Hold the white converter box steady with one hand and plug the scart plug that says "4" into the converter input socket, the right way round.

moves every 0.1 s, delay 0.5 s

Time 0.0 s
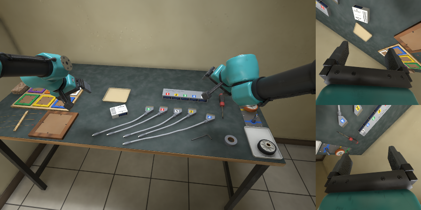C543 R560606395493574566424453545094 L415620398527583549409539483094

hold
R501503501500504502500 L503502501498496498500
R502508502500510506500 L508505503494488495500
R503514503500517510500 L513509504491480493500
R505518504500522513500 L517512505489474490500
R505520504500525515500 L519513507488470489500
R505520504500526516500 L519514507488469490500
R505520504500525516500 L519513506490469490500
R505521504500525516500 L518514506491467491500
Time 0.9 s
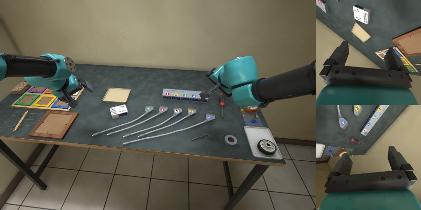C543 R561610396497574567436447555094 L418622399524585547416543465094

R505520504500526515500 L517514507491467491500
R505521504499527516500 L518514508492466491500
R505521504499527516500 L517514508493464491500
R505522504500527516500 L518515507494464491500
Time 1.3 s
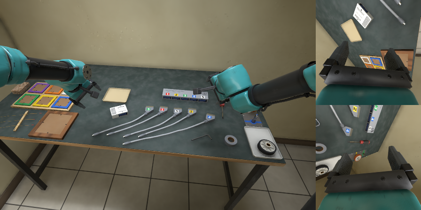C543 R564618397506574567474436573094 L427628402518589541449544426094

R504521504500527516469 L516515507495464492500
R505522504500527516500 L516516508496464492500
R504522504500527516500 L515515508498464492500
R504522504499527516500 L514516508499464492500
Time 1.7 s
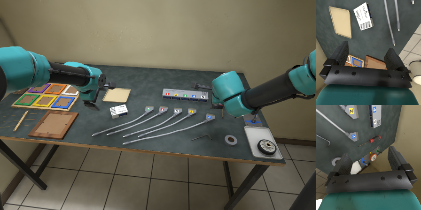C543 R566628399514577562520436574094 L435634405510592537498537407094

R504522504499527516500 L513516508500463492500
R504522505500527516500 L513517508501463492500
R504521505500527516500 L512517508502464492500
R503522505500527516500 L511518509503464492500
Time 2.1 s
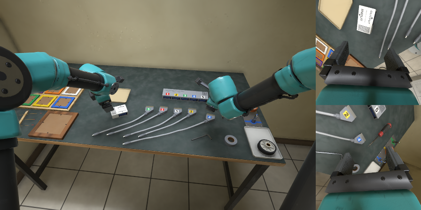C543 R568637401519581556562446557075 L441641408502594534551529419094

R503522506500527516500 L509518509505464492500
R503524506500527516500 L507519510506464491500
R503523506500525515500 L505519509506467491500
R503521506499521513500 L504519508505472492500
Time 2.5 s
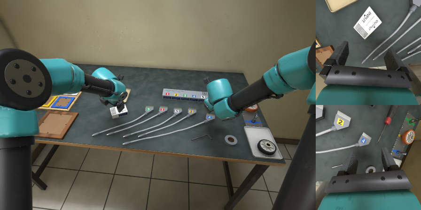C543 R570647403520586547590465525063 L447648411494594534588520458094

R503518506500517510500 L502516508505478493500
R502515505500512507500 L500515507504484495500
R501511504500507504500 L499510505503490497500
R501505502500503502500 L500506502501495498500
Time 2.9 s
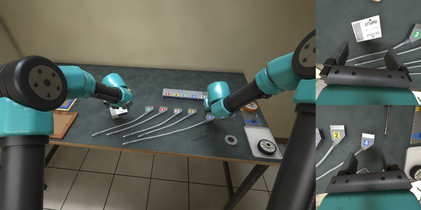C543 R571657406516590540598488486063 L450656415488592536599509510094

R500501500
hold
hold
R500504500 L497502501
